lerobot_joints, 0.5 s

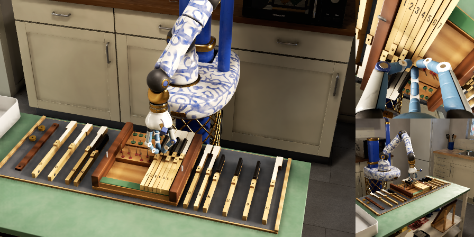R joints -44 38 -48 113 46 42 60, 510 51 102, 12 4 -99, -3 -100 -4, 10, tips 0 -15 143, 11 6 142, -10 6 142. Torso joints 519. Base. Camera 1909 506 1197, -80 -23 -55, -27 96 1
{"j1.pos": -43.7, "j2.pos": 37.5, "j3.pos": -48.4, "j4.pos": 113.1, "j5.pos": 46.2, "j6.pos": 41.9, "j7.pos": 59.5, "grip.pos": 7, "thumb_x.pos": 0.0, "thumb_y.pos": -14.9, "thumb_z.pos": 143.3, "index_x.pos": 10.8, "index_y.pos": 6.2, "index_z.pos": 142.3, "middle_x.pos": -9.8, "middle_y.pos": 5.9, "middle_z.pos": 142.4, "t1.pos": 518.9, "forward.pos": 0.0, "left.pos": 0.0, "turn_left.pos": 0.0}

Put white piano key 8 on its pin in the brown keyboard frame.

{"j1.pos": -56.8, "j2.pos": 42.3, "j3.pos": -49.0, "j4.pos": 103.0, "j5.pos": 40.9, "j6.pos": 52.0, "j7.pos": 80.2, "grip.pos": 18, "thumb_x.pos": 0.0, "thumb_y.pos": -20.9, "thumb_z.pos": 146.3, "index_x.pos": 17.8, "index_y.pos": 10.2, "index_z.pos": 146.3, "middle_x.pos": -17.8, "middle_y.pos": 9.9, "middle_z.pos": 146.3, "t1.pos": 518.9, "forward.pos": 0.2, "left.pos": 0.0, "turn_left.pos": 0.0}
